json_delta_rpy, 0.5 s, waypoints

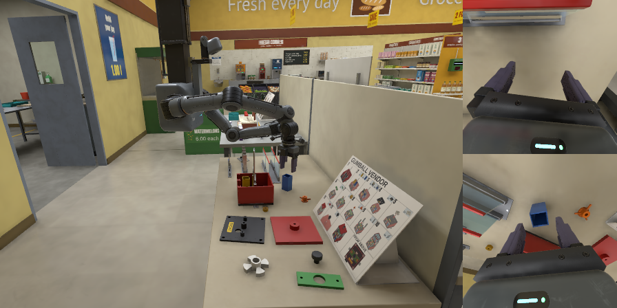R 633 -207 125, 0 0 -100, 78 -62 0, 62. L 622 158 56, 0 0 -100, 0 100 0, 94. Base. Camera 603 -1494 631, -19 93 -32, 98 19 -3

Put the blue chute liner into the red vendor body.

{"right": {"position": {"x": -1.1, "y": 0.3, "z": -50.1}}, "left": {"position": {"x": 0.1, "y": 0.1, "z": 0.2}}, "base": {"forward": 0.2, "left": 0.2, "turn_left": 0.0}}
